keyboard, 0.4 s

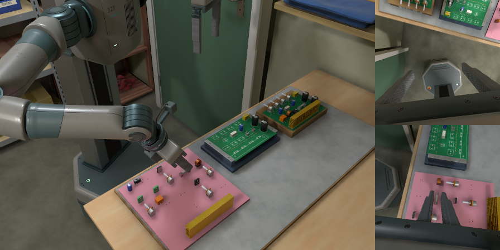R -25 695 665, 39 87 32, 64 0 -77, 19. L 52 489 1033, 0 100 0, -47 0 -88, 128. Base. Camera 753, -2 64 77, 100 2 0

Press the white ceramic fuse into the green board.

R> f14
